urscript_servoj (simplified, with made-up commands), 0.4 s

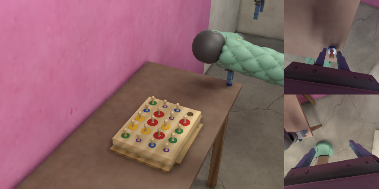R joints 106 59 -83 119 -73 103 -126, 635 -277 317, 0 0 -100, 14 -99 0, 110. L joints 105 23 -114 113 96 -68 94, 644 -39 37, 0 0 -100, 14 -99 0, 34. Torso joints 525. Camera 158 1380 942, 49 -66 -57, -81 -59 -1
right: servoj([1.8429, 1.0263, -1.4478, 2.0714, -1.2756, 1.8058, -2.1904])
right: rq_move(0)
left: servoj([1.8368, 0.4044, -1.9927, 1.9806, 1.6718, -1.1908, 1.6420])
left: rq_move(177)
set_torso([0.525])

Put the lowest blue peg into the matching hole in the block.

left: servoj([1.8359, 0.4028, -1.9925, 1.9789, 1.6729, -1.1917, 1.6417])
left: rq_move(255)
